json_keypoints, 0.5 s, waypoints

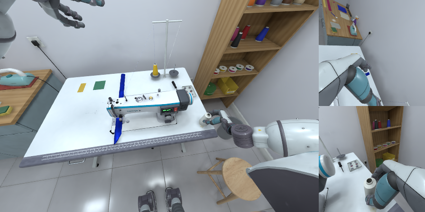R 464 -401 76, 46 44 -77, 68 -73 -1, 41, tips 21 27 153, 30 88 154, 6 89 154. L 710 157 605, 68 -59 -43, -43 -80 42, 119, tips 21 14 152, 30 -130 154, 6 -130 154. Base. Head -10 54. Camera 164 -13 716, 58 -10 -81, -18 -98 0
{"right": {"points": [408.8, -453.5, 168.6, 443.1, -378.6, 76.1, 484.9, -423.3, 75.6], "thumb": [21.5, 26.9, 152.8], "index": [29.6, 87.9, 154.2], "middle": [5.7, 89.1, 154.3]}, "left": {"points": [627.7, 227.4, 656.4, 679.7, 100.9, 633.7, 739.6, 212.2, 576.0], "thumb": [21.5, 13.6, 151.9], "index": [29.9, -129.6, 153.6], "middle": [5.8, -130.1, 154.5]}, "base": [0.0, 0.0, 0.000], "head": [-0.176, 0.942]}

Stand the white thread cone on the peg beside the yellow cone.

{"right": {"points": [423.0, -458.4, 220.6, 462.4, -388.9, 128.1, 493.9, -422.7, 127.7], "thumb": [23.5, 49.2, 147.7], "index": [29.4, 73.7, 151.1], "middle": [5.8, 80.9, 152.2]}, "left": {"points": [627.7, 227.4, 656.3, 679.7, 100.8, 633.6, 739.7, 212.2, 575.9], "thumb": [21.3, 13.5, 151.9]}, "head": [-0.178, 0.942]}
